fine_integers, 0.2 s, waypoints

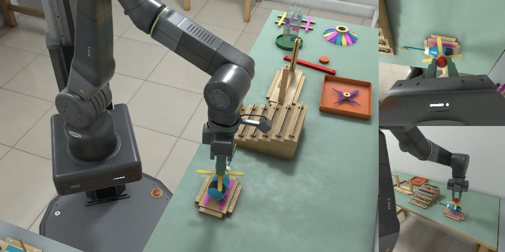R 401 293 921, 0 0 -100, 93 -38 0, 25. Camera 1051 50 1685, -71 18 -68, 25 97 0
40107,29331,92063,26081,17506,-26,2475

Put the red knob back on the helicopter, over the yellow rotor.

40117,29318,91959,27026,15997,-39,3475
